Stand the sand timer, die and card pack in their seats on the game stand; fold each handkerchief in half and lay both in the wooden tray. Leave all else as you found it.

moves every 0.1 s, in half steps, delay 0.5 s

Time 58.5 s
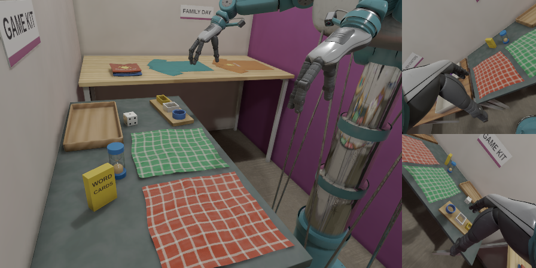C528 R509550506500600500418500442096t515488623i521606624m504606625e592484502 L559539369500600500582500558096t515512623i521394624m504394625e638500339

hold
R493502487t500506501i500494501m500494500 L496504496t500494501i500506501m500506500
R484502466t500511501i500489501m500488500 L489510487500502500500t500489501i500511501m500512500
R473504441t500511501i500488501m500488500 L483516476500504500500t500488501i500512501m500512500
R465506421t500512500i500488500m500488500 L475520469500506500500t500492500m500506500
R460508409t500502500i500499500m500499500 L472524465500508500500t500488501i500507501m500503500
R457508402t500512500i500493500m500496500 L470526462500508500500t500498500i500501500m500503500
R455508402t500503500i500498500m500497500 L472528463500508500500t500495500i500501500m500502500
R455508402t500504500i500497500m500495500 L470526462500506500500t501483499i500510500m500507500
R455508402t500503500i500499500m500499500e460530447 L470526462498506500500t500501500i500500499m500503500
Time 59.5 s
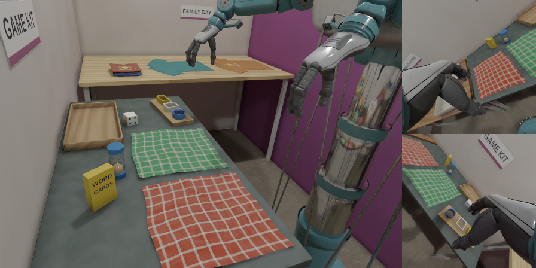C528 R503551495500600500418500442076t515501624i521591626m504593625e589486499 L556542365500600500583500555078t515499624i521407626m504406625e637499337

R455508400t501518499i500489500m500495500 L470526462498508502500t500499500i500502500m500503500
R455508400t500500499i500499500m500498500 L470526462500508502500t499510500i500496500m500499500
R457508402t500505500i500496500m500495500 L470526460500508500500i500498500e480488480
R457508402t499491500i500504500m500500499 L470526462500506500500e478488481
R455508402m500501500 L470526462500506500500
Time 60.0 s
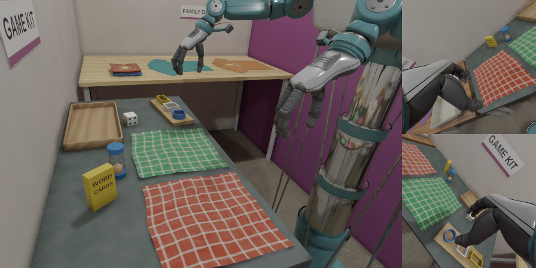C528 R492554469500600500418500442064t515508625i521587626m504588625e580494489 L548549355501600499587500550057t516486625i521415626m504412625e633497332

R455508402t500494500 L470526462500508500500
R457508400 L470526462500508500500
R457508400 L470526462500506502500
R455508400e442488441 L470526462500506502500
R456508406e442484445 L472524465500508500500
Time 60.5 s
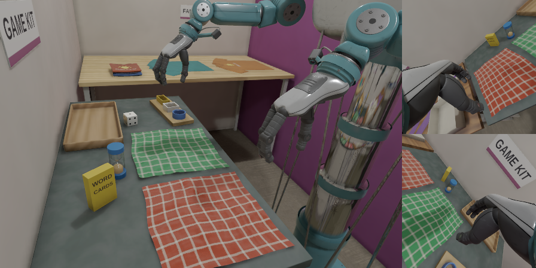C528 R480556443500600500418500442059t515511624i521584626m504585625e567499473 L540557345501600499590500544069t515495625i521411626m504411625e628494327

R459508415e443480453 L474522467498508500500
R468506428e452478462 L479520473
R476502449 L484514478500504500500
R488502468 L491508487
hold
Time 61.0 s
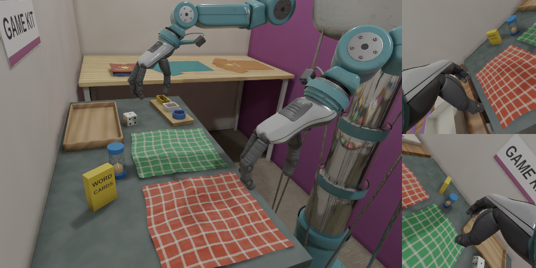C528 R468558416500600500418500442062t515508624i521585626m504586625e552497456 L532563335500600498593500537070t515495625i521411626m504411625e621491326

R500500498
hold
hold
hold
L500500500
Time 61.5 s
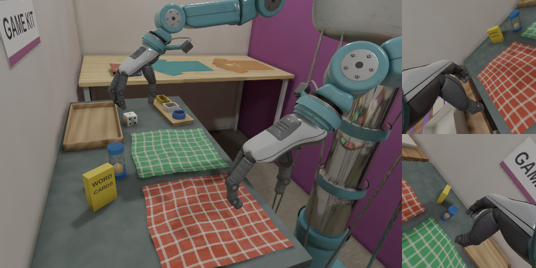C528 R462560404500600500418500442062t515508624i521585626m504586625e544493448 L528567330500600498594500534070t515495625i521411626m504411625e617489326

hold
Re502510502 Le503508494
hold
Re502518504 Le505514489
Re502520504 Le505516489
R500500500e504524504 Le505520489
Re502522504 Le505518489
Re502524504 Le505520489
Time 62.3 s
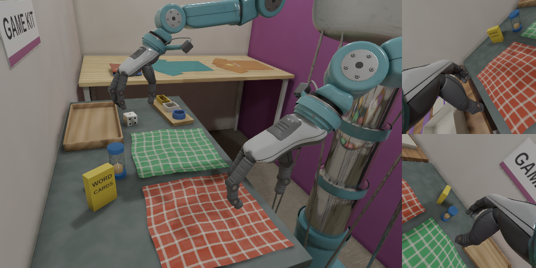C528 R462559404500600500418500442062t515508624i521585626m504586625e544495449 L528567330500600498594500535070t515495625i521411626m504411625e617490326

Re504528504 Le505522489
Re502530504 L500498500e506524487
Re502532504 Le504524486
Re502532504 Le504526486
Re500534504 Le504528486
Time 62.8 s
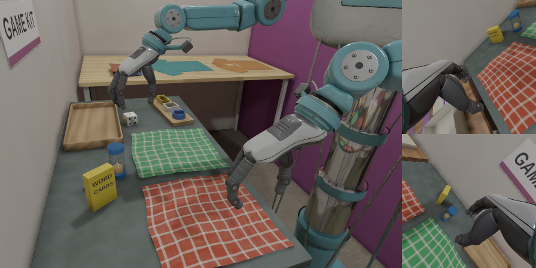C528 R462559404500600500418500442062t515508624i521585626m504586625e545501450 L528567330500600498594500534070t515495625i521411626m504411625e618495323

Re500536504 Le504530484
R500498500e498538504 Le502532484
Re496538502 Le502532486
Re496538502 Le500532486
Re494538501 Le500532486
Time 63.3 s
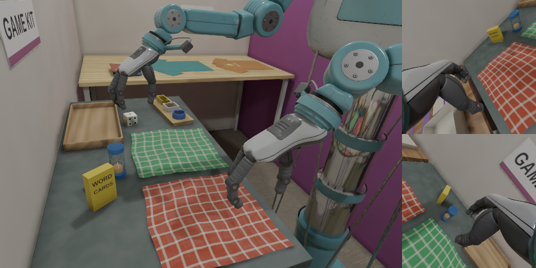C528 R462559404500600500418500442062t515508624i521585626m504586625e545509451 L528567330500600498594500534070t515495625i521411626m504411625e620502319

Re492538501 Le498534486
Re492540501 Le498534486
Re490540501 Le496534485
Re490540501 L498498500e495534487
Re488538499 Le493534487
